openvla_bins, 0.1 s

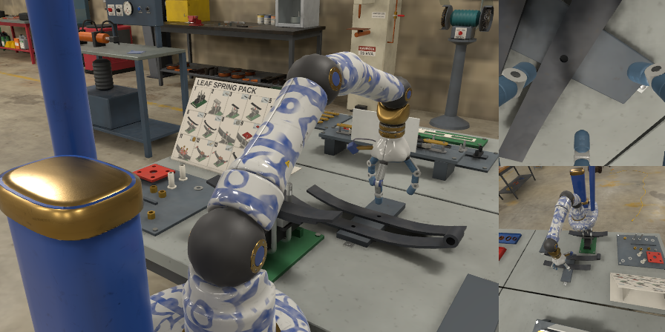R 347 59 1154, 6 91 41, 59 -37 72, 94, tips 0 -55 147, 48 27 146, -48 28 147. Base. Camera 1441, -2 -93 -38

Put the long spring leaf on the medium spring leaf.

128 128 128 128 128 128 169 128 128 128 128 128 128 128 128 128 128 128 128
